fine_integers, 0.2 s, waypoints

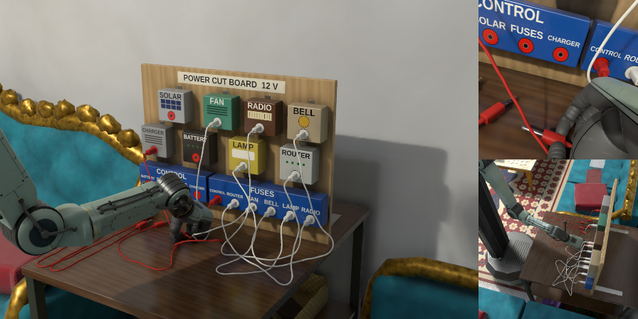R 691 -50 -2, 9 37 -93, 99 -17 3, 0, tips 24 41 127, 25 69 130, 8 52 86, -13 48 76. Base. Camera -471 -949 694, 81 50 -31, 52 -85 -1
69078,-4975,-161,-21943,-18677,-4626,25,2362,4115,12724,2476,6915,13009,805,5186,8560,-1345,4827,7560,0,0,0

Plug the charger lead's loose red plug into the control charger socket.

69065,-4968,-217,-22081,-18540,-4654,31,2464,6123,11741,2836,4802,11838,806,5205,7885,-1345,4936,7091,-2,1,1
